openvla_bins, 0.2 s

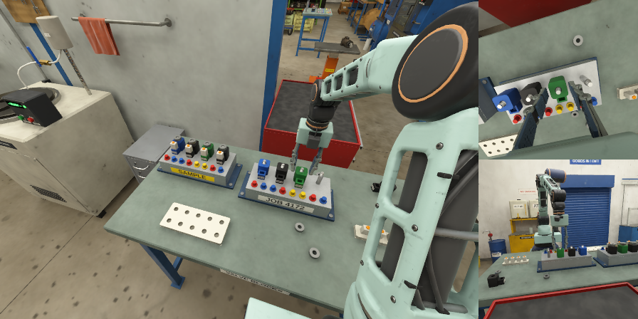R 230 28 699, 0 72 69, 96 20 -21, 52. Base. Head 17 44. Camera 640, 0 -72 -69

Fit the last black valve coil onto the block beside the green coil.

130 110 112 128 129 129 110 128 128 128 128 128
